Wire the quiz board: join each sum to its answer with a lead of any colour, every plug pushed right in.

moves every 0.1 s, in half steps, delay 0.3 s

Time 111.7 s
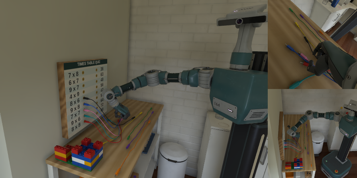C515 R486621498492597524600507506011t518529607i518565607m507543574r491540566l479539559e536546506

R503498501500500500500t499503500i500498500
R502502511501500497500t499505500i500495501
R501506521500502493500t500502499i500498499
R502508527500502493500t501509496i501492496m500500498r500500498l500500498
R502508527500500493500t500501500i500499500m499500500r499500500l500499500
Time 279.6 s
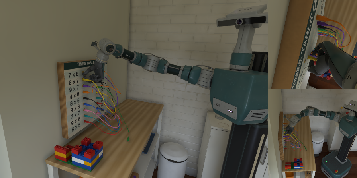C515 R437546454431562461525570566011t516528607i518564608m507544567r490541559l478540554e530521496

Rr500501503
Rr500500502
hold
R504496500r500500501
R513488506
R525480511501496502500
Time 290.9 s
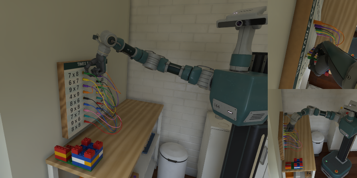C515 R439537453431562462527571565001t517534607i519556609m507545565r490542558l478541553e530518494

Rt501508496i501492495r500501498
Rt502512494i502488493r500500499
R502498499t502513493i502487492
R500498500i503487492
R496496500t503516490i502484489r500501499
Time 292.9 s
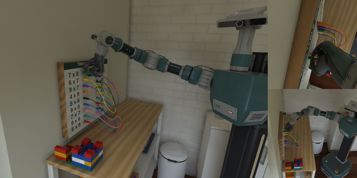C515 R437536454431562462527571565000t515535607i518556609m507545563r490543556l478542551e530517492

R505498497
Rt500498500i500503500
R505500497t500497500i500503500
Rt500494500i499507500m500500502r500499501l500499501
Rt501494499i499508499m500499506r500500503
Rt502497499i499505499m500498507r500499505l501498505
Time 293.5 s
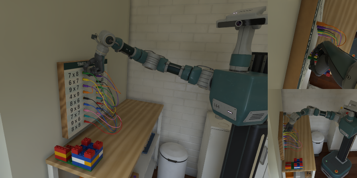C515 R437536454431562462527571566002t515534607i518557609m507545563r490543556l478542551e530517493

Rm499499507r500497505l500499504
Rt501501500m499500505r500498506l501499506
Rm500501504r500500503l500499504
Rm500500502r500500502l501499503
Rm500500502r500500502
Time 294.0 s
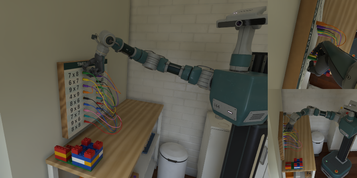C515 R437536454431562462527571566011t517528606i517565608m507543569r490542560l479540554e530517493

Rm500500501l500500501
R504496500
R513488506
R527478510
R558474507504498500500
R586476504507498500500
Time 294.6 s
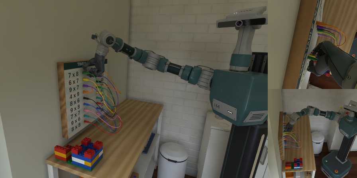C515 R437536454431562462527571566010t517529606i517565608m506543574r490541566l478539559e530517493

R601494514512496500500
R604512527516494500500
R605524535516494500500
R605528540516494500500
R605528540518494499500
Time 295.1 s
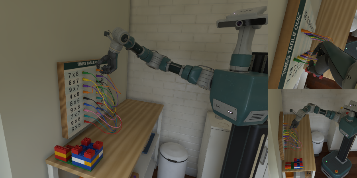C515 R457532458432564465525566571010t517529606i517565608m506543574r490541566l478539559e536517504

R605528540518492499500
R605528540518492499500
R602526539518494499500
R583522530515496498500
R561516520510496497500
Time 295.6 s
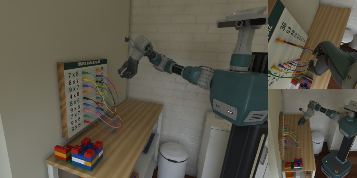C515 R484540469433568471520554582010t517529606i517565608m506543574r490541566l478539559e551523522

R534508510505498497500
hold
hold
hold
hold
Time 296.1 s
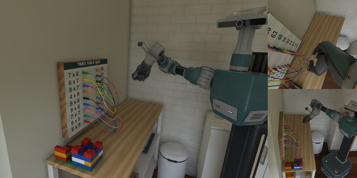C515 R501544476434571475517546587010t517529606i517565608m506543574r490541566l478539559e563527531

hold
hold
hold
hold
hold
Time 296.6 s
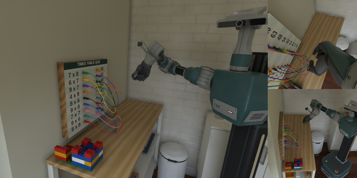C515 R500544476435572476518546587010t517529606i517565608m506543574r490541566l478539559e563527531

hold
hold
hold
hold
hold
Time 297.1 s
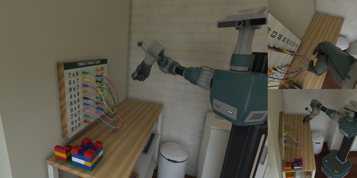C515 R500544476435572476518546587010t517529606i517565608m506543574r490541566l478539559e563527531

done
